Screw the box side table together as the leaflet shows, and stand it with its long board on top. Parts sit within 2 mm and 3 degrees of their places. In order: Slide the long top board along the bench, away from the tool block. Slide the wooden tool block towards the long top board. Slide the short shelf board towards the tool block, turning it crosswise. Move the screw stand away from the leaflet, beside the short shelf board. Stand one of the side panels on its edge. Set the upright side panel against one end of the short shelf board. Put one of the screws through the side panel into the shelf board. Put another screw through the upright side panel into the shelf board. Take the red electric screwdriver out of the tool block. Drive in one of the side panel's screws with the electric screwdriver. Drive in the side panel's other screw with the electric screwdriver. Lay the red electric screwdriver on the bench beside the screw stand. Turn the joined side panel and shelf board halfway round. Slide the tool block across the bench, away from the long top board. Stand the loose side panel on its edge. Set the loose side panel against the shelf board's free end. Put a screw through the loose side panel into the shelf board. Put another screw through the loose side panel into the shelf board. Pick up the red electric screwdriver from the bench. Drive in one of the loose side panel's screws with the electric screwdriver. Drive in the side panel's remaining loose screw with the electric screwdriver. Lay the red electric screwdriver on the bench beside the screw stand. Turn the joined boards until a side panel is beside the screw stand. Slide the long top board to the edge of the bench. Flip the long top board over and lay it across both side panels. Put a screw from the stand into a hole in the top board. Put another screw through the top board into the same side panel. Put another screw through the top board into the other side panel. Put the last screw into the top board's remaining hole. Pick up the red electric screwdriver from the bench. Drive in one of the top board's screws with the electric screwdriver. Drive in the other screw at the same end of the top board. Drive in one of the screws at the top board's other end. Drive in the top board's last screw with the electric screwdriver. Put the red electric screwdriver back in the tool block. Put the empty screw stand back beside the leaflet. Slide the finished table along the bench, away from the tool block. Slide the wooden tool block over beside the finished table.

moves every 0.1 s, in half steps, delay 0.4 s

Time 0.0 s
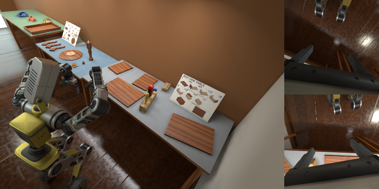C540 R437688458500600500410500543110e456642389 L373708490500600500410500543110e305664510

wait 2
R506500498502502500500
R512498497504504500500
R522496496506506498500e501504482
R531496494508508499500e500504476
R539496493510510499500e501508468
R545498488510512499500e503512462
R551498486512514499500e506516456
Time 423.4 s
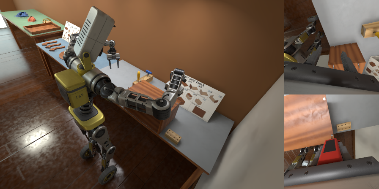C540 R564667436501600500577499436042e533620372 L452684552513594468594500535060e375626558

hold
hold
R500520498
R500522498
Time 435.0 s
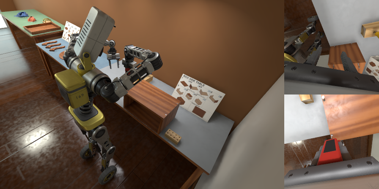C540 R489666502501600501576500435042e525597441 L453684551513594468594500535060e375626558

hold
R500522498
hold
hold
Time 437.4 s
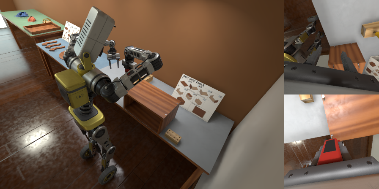C540 R489668502501600501577500436042e525598442 L453684551513594468594500535060e375626558

hold
R502522498
hold
hold
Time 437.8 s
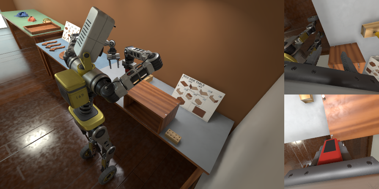C540 R489668502501600501577500436042e525598442 L453683551513594468594500535060e375626558

R502522500
hold
R500522500
hold
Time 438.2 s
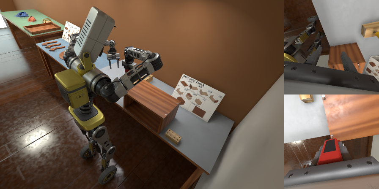C540 R489669502501600501577500436042e525599442 L453683551513594468594500535060e375626558

R502524498
R502522498
hold
hold
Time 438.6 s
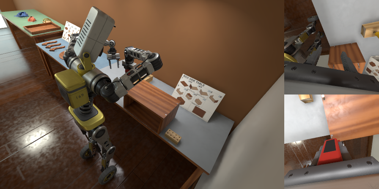C540 R489669502501600501577500436042e525599442 L453683551513594468594500535060e375626558

hold
hold
hold
hold
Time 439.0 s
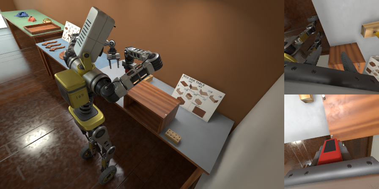C540 R489669502501600501577500436042e525599442 L453684551513594468594500535060e375626558

hold
hold
hold
hold
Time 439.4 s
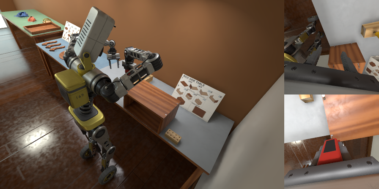C540 R489670502501600501577500437042e525599442 L453684551513594468594500535060e375626558

R500516500
R502520500
R502522498
R502522498
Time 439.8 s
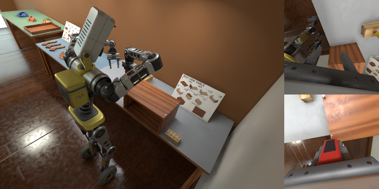C540 R489670502501600501578500437042e526599442 L453684551513594468594500535060e375626558

hold
R502524500
hold
hold
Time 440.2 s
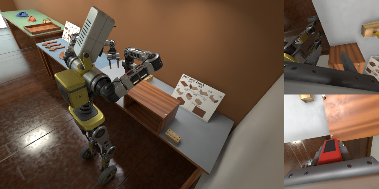C540 R489670502501600501578500437042e525599442 L452683551513594468594500535060e375626558

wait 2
R502516498500508502500
R502506498500506502500
R500498500498502500500
R500494500498500500500
R500494498500498500500
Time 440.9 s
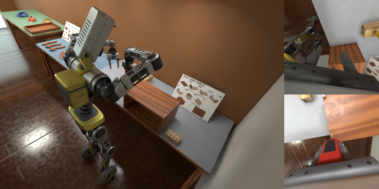C540 R489670502501600501578500437042e526599442 L452684551513594468594500535060e375626558

hold
hold
hold
hold
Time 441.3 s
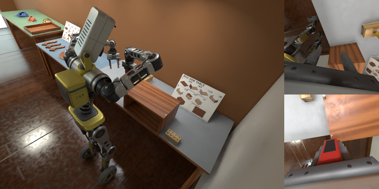C540 R489670503501600501579500438042e526599442 L453684552512594468594500535060e375626558

R500480500498500500500
R500458500
R502436504
R509430513
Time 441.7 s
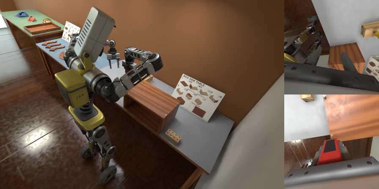C540 R489669502501600501579500438042e526599442 L453684552512594468594500535060e375626558

R535448541500502500500
R559476569500504500500
R572492582498506500500
R573494584
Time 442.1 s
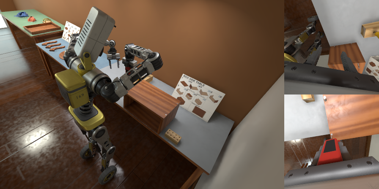C540 R489660503501600501579500438042e524595440 L453684552512594468594500535060e375626558

R571492584500504498500
R570492582502504498500
R557502567502504498500
R542510548
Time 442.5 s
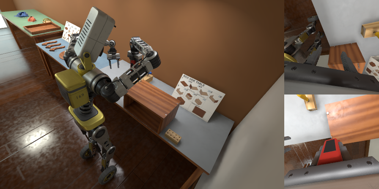C540 R502654517500600499577499436042e520599449 L453684552512594468594500535060e375626558

R522508526
R507502509
hold
hold
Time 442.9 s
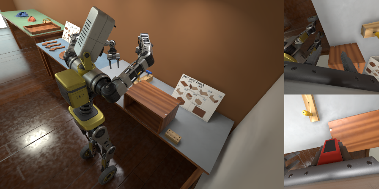C540 R515654532500600500575499434042e512606462 L453684552512594468594500535060e375626558

R498514498
R498526498502502502500
R500522498
hold
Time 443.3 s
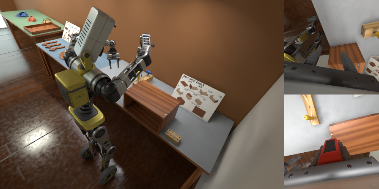C540 R517655534501600500575499434042e511607463 L453684552512594468594500535060e375626558

hold
hold
hold
R498500500
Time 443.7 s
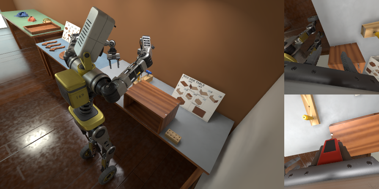C540 R517659534500600501575501433042e513608462 L453684552512594468594500535060e375626558

R498506500
R500512500
R502514498
R500514498
R500512500
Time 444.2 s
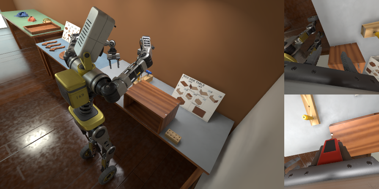C540 R516660534500600501575500434042e513609462 L453684552512594468594500535060e375626558

R500512500
R500514500
R500514500
R500518500
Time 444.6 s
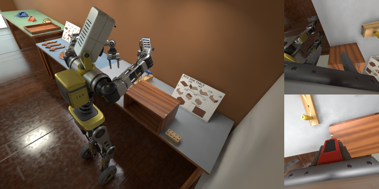C540 R517662534500600501575501433042e514610461 L453684552512594468594500535060e375626558

R500520500
R500520500
R500522500
R500522500
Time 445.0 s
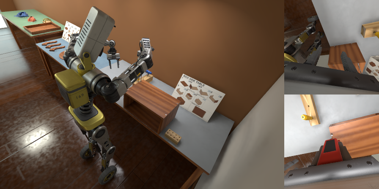C540 R517663534501600502575501434042e515610461 L453684551513594468594500535060e375626558

hold
R500522498
R498522498
R496522500
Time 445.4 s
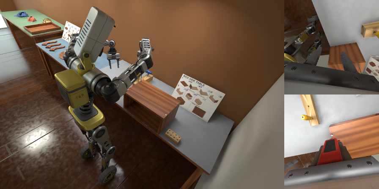C540 R517663534501600502575500434042e515610461 L452684551513594468594500535060e375626558

hold
R498522502
R498522504
R500522504
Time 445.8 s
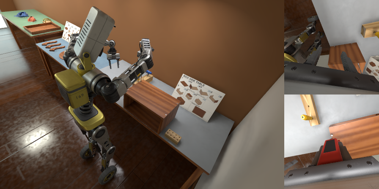C540 R517664534501600502575500434042e515610461 L453684551513594468594500535060e375626558

R502522502
R502522498
hold
R500522496
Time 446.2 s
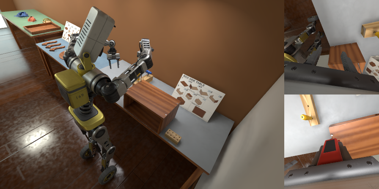C540 R517664534501600501576500434042e514611462 L453684551513594468594500535060e375626558

R498522498
R496520500
R494522502
R496522502
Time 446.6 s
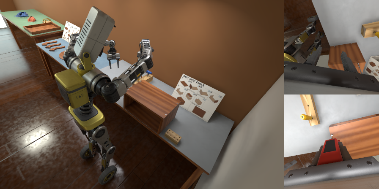C540 R517665534501600502576501435042e515611461 L453684551513594468594500535060e375626558

R500522502
R500524500
R500524500
R500524500
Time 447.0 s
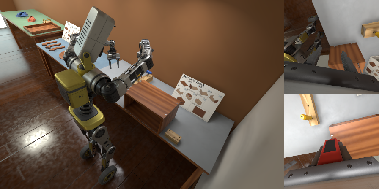C540 R516666534502600502576500435042e515611461 L453683551513594468594500535060e375626558

R500524502
R500524502
R498526502
hold
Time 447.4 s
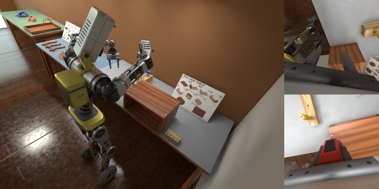C540 R517666534501600502576500435042e515611461 L453683551513594468594500535060e375626558

hold
R500524500
R500524500
R500524500
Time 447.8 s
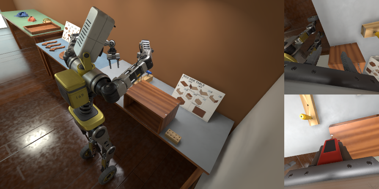C540 R517667534501600501576500435042e515612462 L452683551513594468594500535060e375626558

R500524502
R500524502
R498524500
R500524500
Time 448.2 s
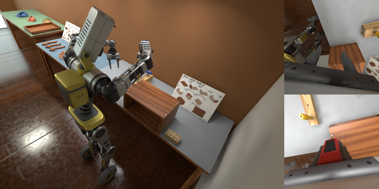C540 R517667534501600501577500436042e515612462 L453683551513594468594500535060e375626558

R500524500
R500526502
hold
hold
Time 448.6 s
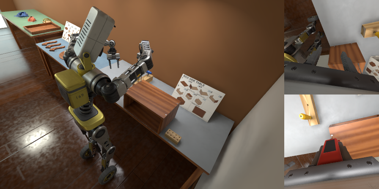C540 R517668534501600501577500436042e515612461 L452683551513594468594500535060e375626558

hold
hold
hold
hold
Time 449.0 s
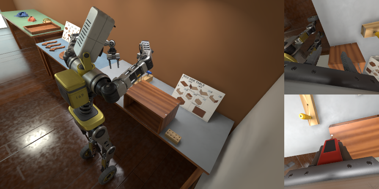C540 R517668534501600501577500436042e515612462 L452683551513594468594500535060e375626558

R500524500
R500526500
R500526500
R500526502
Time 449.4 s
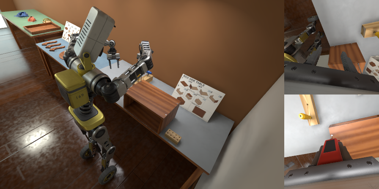C540 R517669534501600501577500436042e515613462 L453684551513594468594500535060e375626558

R500528502
hold
R500528500
hold
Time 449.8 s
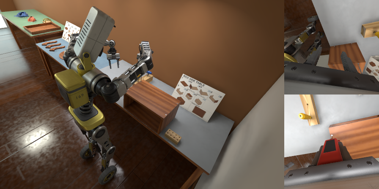C540 R517669534501600501577500436042e515613462 L452683551513594468594500535060e375626558

hold
R500526502
R500526502
hold
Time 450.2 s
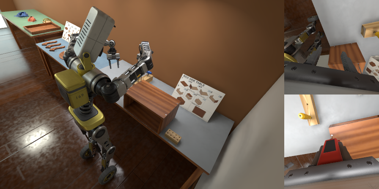C540 R517670534501600501577500437042e516613462 L452683551513594468594500535060e375626558

R500526500
hold
hold
hold
R500524502
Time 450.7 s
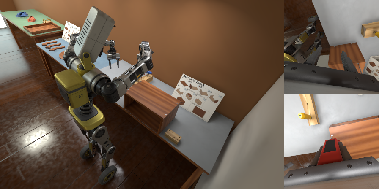C540 R517670534501600501578500437042e516613462 L452683551513594468594500535060e375626558

hold
hold
hold
hold
R500518500500508502500
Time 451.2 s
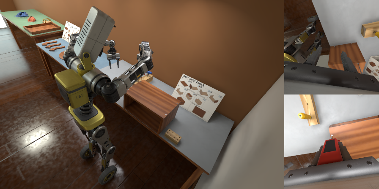C540 R517670534501600501578500437042e515613462 L452683551513594468594500535060e375626558

R500508500500504502500
R500500500500502502500
R498496502500500502500
R498494500500498500500
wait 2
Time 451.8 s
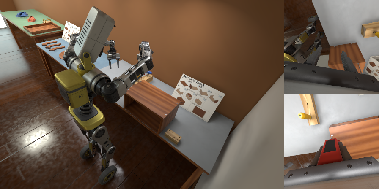C540 R517670534501600501578500438042e516613461 L453684552512594468594500535060e375627558

R500496500500500502500
hold
R498500500
hold
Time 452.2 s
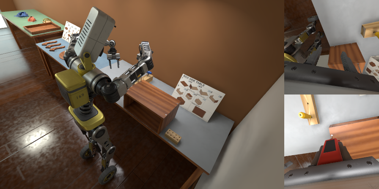C540 R517670534501600501579500438042e516613461 L453683552512594468594500535060e375626558

R498488500
R498470500
R494450500500498502500
R490436501500492500500
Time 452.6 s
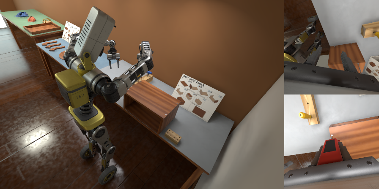C540 R517669534501600501579500438042e516613461 L453684552512594468594500535060e375626558

R474440504500478500500
R450464504500460500500
R431482506498446500500
R427488508498442500500
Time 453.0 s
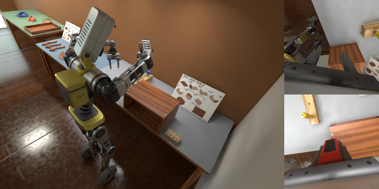C540 R516662534500600501579501439042e514609462 L453684552512594468594500535060e375626558

R427486508500442500500
R427486506500442500500
R444490503500456500500
R472496502500480500500
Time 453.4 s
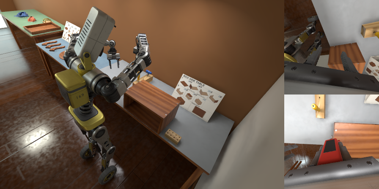C540 R505655536500600500594500467042e509606464 L453684552512594468594500535060e375626558

hold
R502498500
R502498500500500500500
R500498500
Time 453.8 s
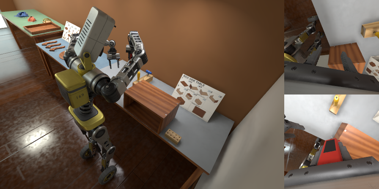C540 R492653537500600500600500501042e505606466 L453684552512594468594500535060e375626558

hold
R500502500 L500504500
R500512500e498510500 L500512500e500514500
R500526500e498526500 L500526500e500528500
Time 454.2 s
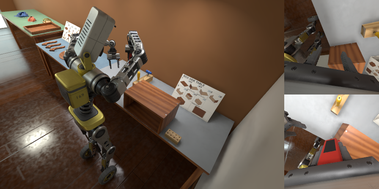C540 R491653537500600500600500503042e505606466 L453684552512594468594500535060e375626558

R500538500e498538500 L500540500e500540500
R500546500e500546500 L500550500e500546500
R500552498e502550500 L500556500e500550500
R500550498e502548500 L500552500e500548500
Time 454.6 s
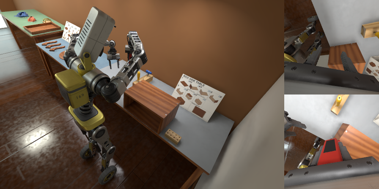C540 R491655537500600500600500503042e505608466 L453686552513594468594500535060e375629558

R500546500e500546500 L500548500e500546500
R500542500e498544500 L500544500e500544500
R500542500e498544500 L498544500e500546500
R500544500e500544500 L500546500e500546500
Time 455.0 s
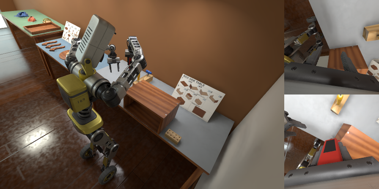C540 R491666537500600500600500503042e505619466 L453697552512594468594500535060e375640558

R500540498e500542500 L500542500e500544500
R498540498e500542500 L500542500e500544500
R500538500e498542500 L500540498e500544500
R500530500e496538502 L500532500e498540500
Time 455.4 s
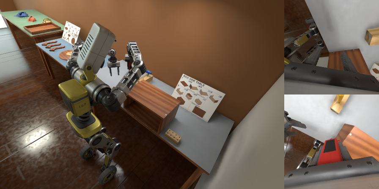C540 R491676537500600500600500503042e505628466 L453707552512594468594500535060e375649558

R500516500e496526500 L500518500e498526500
hold
hold
hold
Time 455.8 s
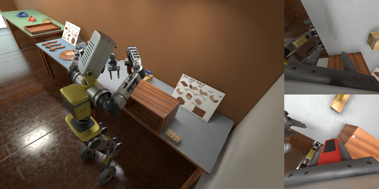C540 R491685537500600500600500503042e505637466 L453716552512594468594500535060e375659558

hold
hold
B501500502
B503500511
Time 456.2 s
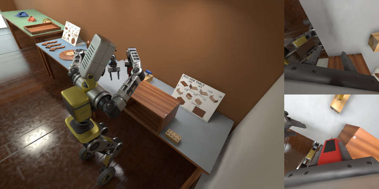C540 R491686537500600500600500503042e505639466 L453717552513594468594500535060e375660558

B507500524
L498502502 B512500537
R498500502 B516501549
R498500502 L498502500 B519501559
L498500500 B521501567
